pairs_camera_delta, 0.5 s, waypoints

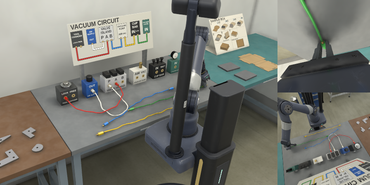R 444 -51 2034, 31 69 66, -53 -45 72, 15. Base. Camera 1867, 4 -86 -52

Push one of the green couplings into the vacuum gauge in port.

position x=-1 y=-23 z=-12 rotation rx=+0.5 ry=-1.3 rz=-0.8 grip=-15 | base forward=+0 left=+0 turn_left=+0.0
